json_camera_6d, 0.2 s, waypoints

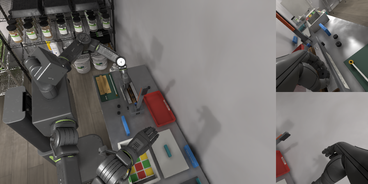R 22 183 658, 27 22 94, 60 -80 2, 81, tips 13 -10 103, 18 89 104, 3 90 105, -11 90 102, -24 88 86. L -107 -47 1327, -8 58 81, -40 -76 50, 17, tips 12 -25 104, 20 -55 105, 5 -54 105, -8 -33 51, -17 -33 46. Base. Camera 1978, 7 -59 -80
{"right": {"position": [0.022, 0.183, 0.658], "rotation": [-0.749, -0.561, 0.353, 0.604, -0.797, 0.015], "gripper": 0.081, "thumb": [0.013, -0.010, 0.103], "index": [0.018, 0.089, 0.104], "middle": [0.003, 0.090, 0.105], "ring": [-0.011, 0.090, 0.102], "little": [-0.024, 0.088, 0.086]}, "left": {"position": [-0.107, -0.047, 1.327], "rotation": [-0.911, 0.290, -0.292, -0.405, -0.764, 0.502], "gripper": 0.017, "thumb": [0.012, -0.025, 0.104], "index": [0.020, -0.055, 0.105], "middle": [0.005, -0.054, 0.105], "ring": [-0.008, -0.033, 0.051], "little": [-0.017, -0.033, 0.046]}, "base": [0.000, 0.000, 0.000]}

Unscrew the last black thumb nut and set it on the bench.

{"right": {"position": [0.023, 0.183, 0.658], "rotation": [-0.746, -0.567, 0.349, 0.612, -0.791, 0.022], "gripper": 0.081, "thumb": [0.013, -0.010, 0.103], "index": [0.018, 0.089, 0.104], "middle": [0.003, 0.090, 0.105], "ring": [-0.011, 0.090, 0.102], "little": [-0.024, 0.088, 0.086]}, "left": {"position": [-0.108, -0.046, 1.326], "rotation": [-0.395, 0.722, -0.568, -0.915, -0.361, 0.177], "gripper": 0.001, "thumb": [0.016, -0.044, 0.097], "index": [0.018, -0.044, 0.102], "middle": [0.004, -0.044, 0.101], "ring": [-0.008, -0.034, 0.048], "little": [-0.018, -0.034, 0.044]}, "base": [0.000, 0.000, 0.001]}
